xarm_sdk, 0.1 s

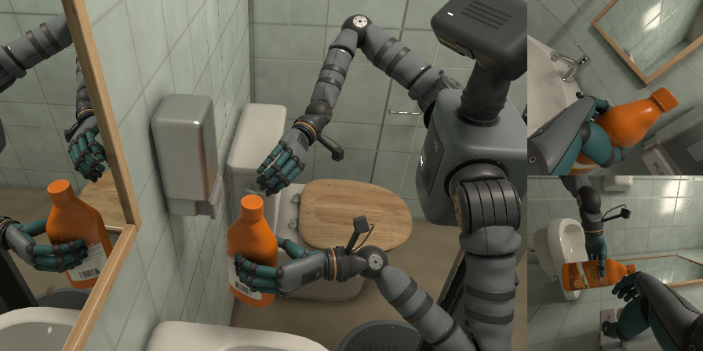R 451 64 1098, 70 48 -53, -26 86 44, 52, tips 15 13 125, 21 80 125, 4 80 125, -12 81 122, -27 83 110. L 460 228 1079, 89 -45 -1, -45 -89 -2, 54, tips 14 -13 124, 21 -81 125, 4 -82 125, -13 -83 122, -28 -81 109. Camera 373 754 1696, 9 -77 -64, -99 -12 0
right.set_servo_cartesian([451.4, 64.1, 1097.9, 140.6, 46.7, 165.7])
right.set_gripper_position(460)
right.move_thumb(14.7, 13.4, 124.6)
right.move_index(21.3, 80.3, 125.2)
right.move_middle(3.9, 80.3, 125.5)
right.move_ring(-12.4, 80.7, 121.8)
right.move_little(-27.1, 82.7, 109.6)
left.set_servo_cartesian([460.0, 228.3, 1079.1, -117.6, -88.9, -88.9])
left.set_gripper_position(479)
left.move_thumb(13.7, -12.7, 124.2)
left.move_index(20.9, -81.4, 125.3)
left.move_middle(3.7, -82.1, 125.3)
left.move_ring(-12.7, -82.5, 121.8)
left.move_little(-27.9, -81.3, 109.1)

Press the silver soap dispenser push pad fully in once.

right.set_servo_cartesian([465.5, 72.9, 1094.6, 129.5, 52.6, 157.7])
right.move_thumb(14.6, 13.6, 124.6)
right.move_index(21.3, 81.0, 125.2)
right.move_middle(3.9, 80.8, 125.5)
right.move_ring(-12.4, 81.4, 121.8)
right.move_little(-27.0, 82.7, 109.6)
left.set_servo_cartesian([491.4, 266.9, 1084.4, -96.4, -88.9, -102.2])
left.set_gripper_position(345)
left.move_thumb(18.0, -59.3, 108.5)
left.move_index(20.8, -54.2, 119.5)
left.move_middle(3.9, -67.5, 122.0)
left.move_ring(-12.5, -75.8, 121.0)
left.move_little(-27.2, -78.1, 109.4)
